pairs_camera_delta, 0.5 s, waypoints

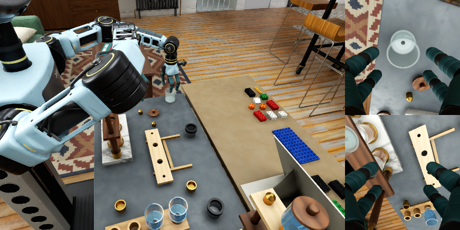R -150 -79 783, -2 75 66, 99 9 -7, 62, tips 19 -39 131, 19 39 131, -19 39 131, -19 -39 131. L -13 -157 1117, -3 75 66, 49 59 -64, 61, tips 19 38 131, 19 -39 131, -19 -39 131, -19 39 131. Base. Camera 731, 2 -75 -67

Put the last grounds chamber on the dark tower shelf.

R: position x=+111 y=+47 z=-31 rotation rx=+0.3 ry=+0.2 rz=-0.2 grip=+1 thumb thumb_x=+0 thumb_y=-1 thumb_z=+0 index index_x=+0 index_y=+1 index_z=+1 middle middle_x=+0 middle_y=+0 middle_z=+1 ring ring_x=+0 ring_y=+0 ring_z=+0 | L: position x=+1 y=+3 z=+2 rotation rx=+0.2 ry=+0.3 rz=-0.5 grip=+1 thumb thumb_x=+0 thumb_y=+0 thumb_z=+0 index index_x=+0 index_y=+0 index_z=+0 middle middle_x=+0 middle_y=-1 middle_z=+0 ring ring_x=+0 ring_y=+0 ring_z=+0 | base forward=+0 left=+0 turn_left=+0.0
